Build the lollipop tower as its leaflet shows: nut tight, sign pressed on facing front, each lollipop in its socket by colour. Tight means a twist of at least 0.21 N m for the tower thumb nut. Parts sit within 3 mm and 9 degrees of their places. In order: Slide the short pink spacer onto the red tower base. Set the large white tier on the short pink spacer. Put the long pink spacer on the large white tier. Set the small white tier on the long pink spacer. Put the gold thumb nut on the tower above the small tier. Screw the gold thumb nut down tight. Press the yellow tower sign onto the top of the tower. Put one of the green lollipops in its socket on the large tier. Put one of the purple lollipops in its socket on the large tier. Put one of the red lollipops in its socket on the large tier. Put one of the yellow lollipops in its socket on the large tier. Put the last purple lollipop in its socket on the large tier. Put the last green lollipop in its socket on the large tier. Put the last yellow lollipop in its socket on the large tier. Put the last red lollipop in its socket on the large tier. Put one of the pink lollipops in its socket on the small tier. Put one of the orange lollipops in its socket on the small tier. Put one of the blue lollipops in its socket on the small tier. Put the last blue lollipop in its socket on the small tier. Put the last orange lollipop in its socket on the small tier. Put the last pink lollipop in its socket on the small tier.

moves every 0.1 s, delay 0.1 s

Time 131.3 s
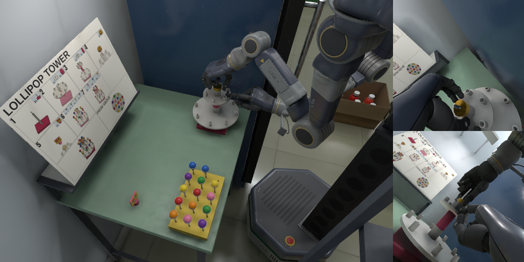C551 R539693435425554538445417510000t533578595i529610622m506540564r490537559l478538555e657661448 L519672437500600500595500468036t515479625i524428625m506428625r490461565l479461559e586661376

Lt500498500i500502500m500502500l500499501
Lt500494500i500505500m500505500
R503511501 L500501500i500505500m500505500
L499501500500501500500t499495500i500505500m500505500
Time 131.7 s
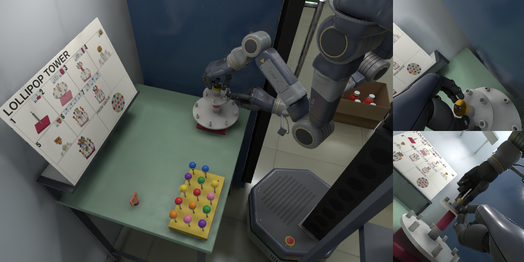C551 R539693435425554538445417510000t533578595i529609622m506540564r490537559l478538555e657661448 L519672437500600500595500467028t516475625i524432625m506432625r490460566l479461560e586661376

R503510501 Lt499500500i500505500m500505500
L500500500500501500500i499503500m500505500
Ri499474504 Lt500495499m500501499
R503510501 L501500499500503500500t501481495i499507498m500506497r500500498l500500498
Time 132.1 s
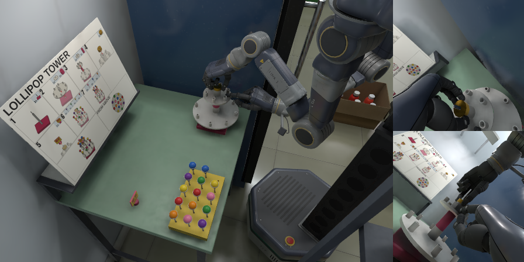C551 R538693435425555538445417510000t533578595i529609622m506540564r490537559l478538555e657661448 L518672437500600500594500466026t515476625i524435626m506435626r490460566l479461560e586661376

L501500499500508500500t503469490i498513496m500511495r500500497
L500500500500521500500t503466487i498516494m500515493r500500497l501500497
Ri498476504 L500500501500537499500r500500497
L501500501500547499500t501467487i497518494r500500497l501499498
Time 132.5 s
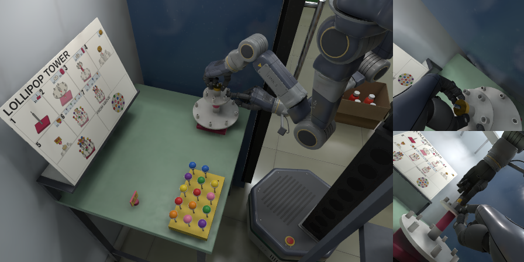C551 R538693435425555538445417510000t533578595i529608622m506540564r490537559l478538555e657661448 L518673437501600500578499438022t518473624i525435625m506436625r490460562l479461557e587661376

L501500501500549500500r500500497l500500498
L502499502501544501500t499468487r500500497l500500498
Ri499476504 L502499502501538500500
Ri499477505 L502499501500533500500t497467487m500514494r500499497l500499498
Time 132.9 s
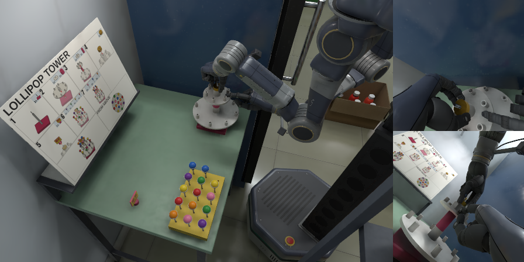C551 R538693435425555538445417510000t533578595i528609622m506540564r490537559l478538555e657661449 L519672437501600500523500403021t520472624i523436625m506436625r490460559l479460554e580661384

R504510502 L501499500500529501500
L501499500500526500500t494468487i498516494l500499498
L501499500500524500500
L501499500500517500500t492468487r499499499l500499498
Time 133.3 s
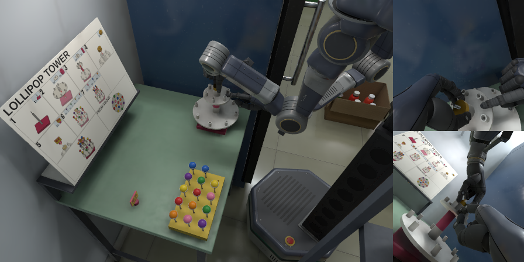C551 R539693436425555538444418510000t533578595i529610621m506540564r490537559l478538555e657661449 L519672437500600500483500401020t522472624i523436625m506437625r490459557l478459552e572660390

hold
hold
Lt496471489i499514495m500512495r500499500
Lt495487496i499506498m500506498
Lt500501500i499500500m500499500r500501500
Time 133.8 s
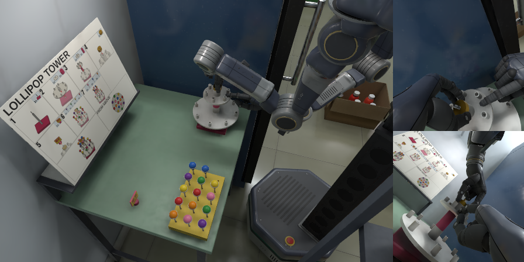C551 R539693435425555538444418510000t533578595i529610621m506540564r490537559l478538555e657661449 L519672437500600500478500402021t522473624i524436625m506436625r490458556l478458551e571659391

Ri498477505 Lt500502500i499498500m500498500r500501500
Lt499502500i500497500m500497500
Lt499503500i500496500m500497500
Lt497507500i500493500m500493500r500500503l500500502
Lt495506500r500501504l500501503
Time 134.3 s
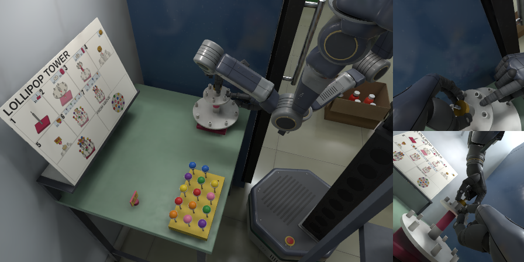C551 R539693436425555538444418510000t533578595i529610621m506540564r490537559l478538555e657661449 L519672437500600500478500403029t522476625i523432626m506433625r490459556l478458551e570659391

L501500500t495503500r500499505l501502506
Lt496500500r500501505l500501504
Lm500499500r500501504
Lt499499500r500501503l500500502
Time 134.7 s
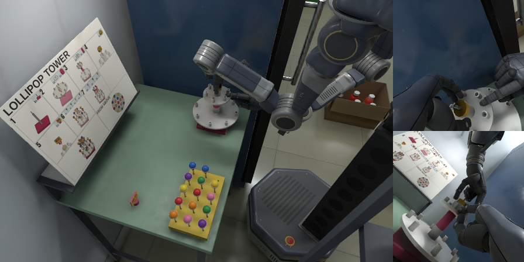C551 R539693436425555538444418510000t533578595i529610621m506540564r490537559l478538555e657661449 L519672437500600500477500403038t516481625i523427625m506427625r490459563l478460556e570659391

Lr500500502
Li501500500r500500502
Ri498477505 Ll501500501
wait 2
L501500500500499500500t500498500i500501500l500501501
L501500500500498500500t499499500m500501501
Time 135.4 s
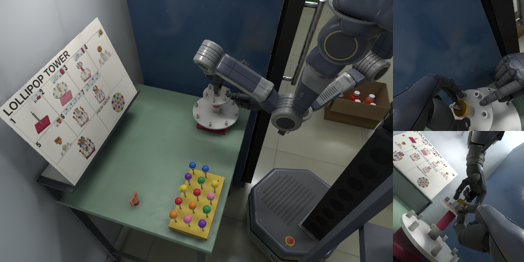C551 R539693436425555538444418510000t533578595i529610621m506540564r490537559l478538555e657661449 L519672437500600500478500402037t516479625i524427626m506427625r490460566l479460559e570659391

L501500500500495500500
L500499500500490500500m500501500
L500499500500478500500
L501500500500465500500
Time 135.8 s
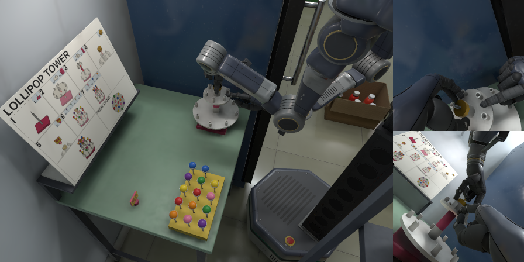C551 R539693436425555538444418510000t533578595i529610621m506540564r490537559l478538555e657661449 L519672437501600500497500400036t515479625i524428625m506428625r490460566l479461559e574660389

L501500499500460501500
L501499500500462501500
L500499500500477501500
L500499500500492500500
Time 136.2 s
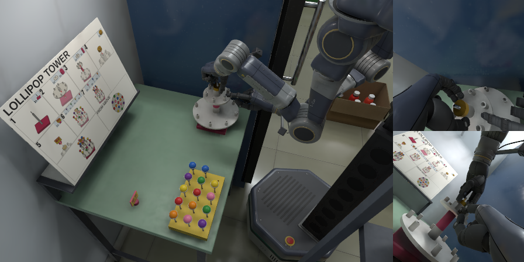C551 R539693436425555538444418510000t533578595i529610621m506540564r490537559l478538555e657661449 L519672437500600500546500411036t515479625i524428625m506428625r490460566l479461559e584661380

L500500501500499500500
L501500501
hold
hold
